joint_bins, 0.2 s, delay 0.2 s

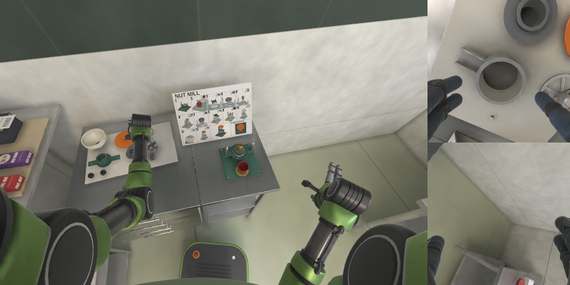R joints 29 -21 141 0 -108 0, 388 -390 247, 69 -38 -62, 55 -30 78, 126, tips 0 -75 146, 12 74 147, -12 74 147. L joints 14 20 74 -22 -59 -145, 626 389 86, 0 0 -100, 73 68 0, 86, tips 0 52 146, 12 -51 147, -12 -51 147. Torso joints 825. Base. Camera 103 6 918, 54 4 -84, 7 -100 0

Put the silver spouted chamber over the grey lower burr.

128 128 128 128 128 128 255 128 128 128 128 128 128 128 128 128 128 128 128 128 128 128 175 128 128 128 128 128 128 128 128 128 128 128 128 128
